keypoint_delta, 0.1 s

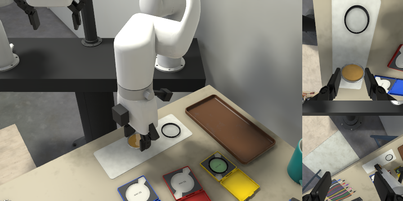R -226 339 657, 0 100 0, 100 0 0, 89. L -34 567 502, 0 100 0, 66 0 -75, 53. Camera 626, 0 67 74, 100 0 0

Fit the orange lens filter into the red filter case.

R500500500 L542495461500500506500500494
